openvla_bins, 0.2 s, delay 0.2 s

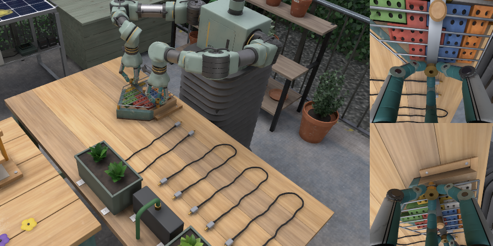R -246 -204 1636, -8 74 67, 100 7 5, 22, tips 0 -19 146, 17 10 147, -15 11 146. L -118 -105 1540, -8 75 66, 21 -64 74, 22, tips 0 19 146, 16 -10 147, -17 -11 146. Base. Camera 1053, 8 -74 -67

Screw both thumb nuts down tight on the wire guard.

128 128 128 121 192 187 14 128 128 128 128 128 128 128 128 128 128 128 128 121 194 184 13 128 128 128 127 128 127 129 127 128 128 128 128
